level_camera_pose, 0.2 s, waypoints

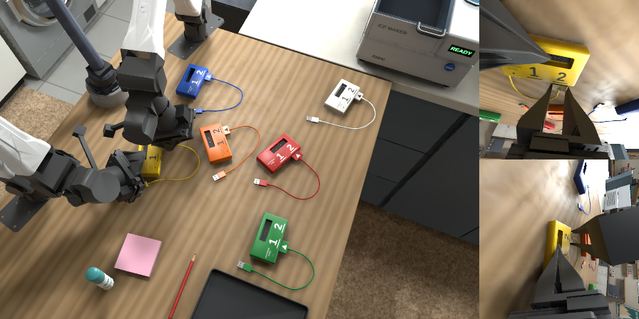R -218 776 434, 64 52 56, 47 -85 26, 0. L -157 780 465, 32 95 -1, 1 0 100, 25. Camera 1680, 1 88 48, 100 -2 0
R445694358564552556547415526000 L461695366532595499501500600025

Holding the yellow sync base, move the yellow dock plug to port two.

L461695366533594499500501600020
